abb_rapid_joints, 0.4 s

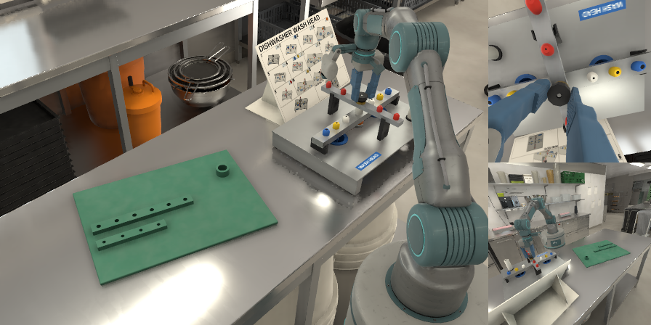R joints 22 50 62 0 68 -11, 682 -257 177, -1 0 -100, 19 98 0, 34. Torso joints 278. Base. Camera -402 640 1041, 69 -32 -64, -42 -91 1
MoveAbsJ [21.5,50.1,62.1,-0.1,68.2,-10.6], vmax, fine, tool0;
g_MoveTo 34.2;
Set_torso [277.6];
Set_base [0.0,0.0,0.0];

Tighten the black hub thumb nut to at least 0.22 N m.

MoveAbsJ [21.8,52.6,57.3,-0.2,70.0,43.7], vmax, fine, tool0;
g_MoveTo 0.0;
Set_base [0.0,0.1,0.0];
